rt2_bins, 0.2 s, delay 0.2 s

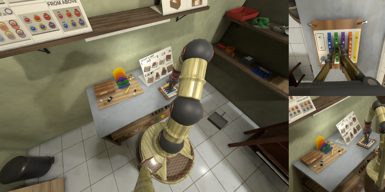R 435 -386 43, 0 0 -100, 100 1 0, 9. Base. Camera 33 155 868, 47 -26 -85, -49 -87 0

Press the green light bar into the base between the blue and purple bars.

0 128 128 129 128 128 128 255 128 128 128
